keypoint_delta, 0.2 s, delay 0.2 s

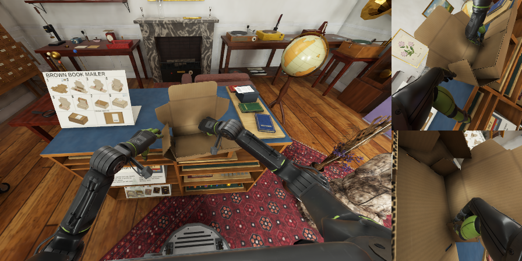R 55 517 470, 8 88 46, -85 -18 50, 0, tips 8 38 122, 17 51 125, 6 45 62, -10 43 56, -22 42 51. L -186 464 338, -6 92 38, -46 32 -83, 96, tips 16 12 123, 21 -106 124, 4 -106 125, -13 -107 122, -28 -104 103. Base. Head -4 47. Camera 1393, 0 73 68, 100 0 0

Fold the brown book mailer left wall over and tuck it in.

R497514499501501495500502495t512537480i509461473m500500500r500500500l501499501 L526497482527507505463484519t500500500i500499500m501500500r500500500l500500500 B500500500
